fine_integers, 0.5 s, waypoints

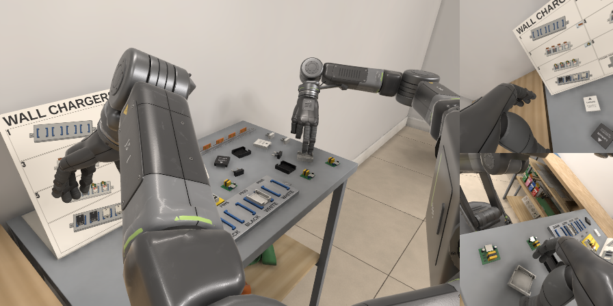R 396 -406 53, 0 1 -100, -23 97 1, 67, tips 15 6 124, 24 88 126, 7 88 125, -10 40 66, -21 39 59. L 568 238 209, 0 0 -100, -100 0 0, 96, tips 15 12 123, 21 -106 124, 4 -106 125, -13 -107 122, -28 -104 102. Base. Camera 232 551 525, 35 -80 -48, -91 -42 3
39590,-40641,5276,-3688,31177,84,6685,1529,597,12434,2359,8751,12566,662,8814,12537,-976,4001,6622,-2106,3875,5928,56771,23773,20881,22213,-22192,-44,9600,1506,1198,12309,2108,-10566,12423,399,-10620,12530,-1252,-10688,12155,-2813,-10438,10221,0,0,0

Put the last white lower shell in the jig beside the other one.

39543,-40661,2165,-3677,31190,50,5495,1535,1301,12435,2357,8170,12566,660,8087,12539,-978,4003,6621,-2080,3876,5942,56767,23836,20872,22209,-22196,-26,9600,1506,1198,12309,2108,-10566,12423,399,-10620,12530,-1252,-10688,12155,-2813,-10438,10221,-8,39,3
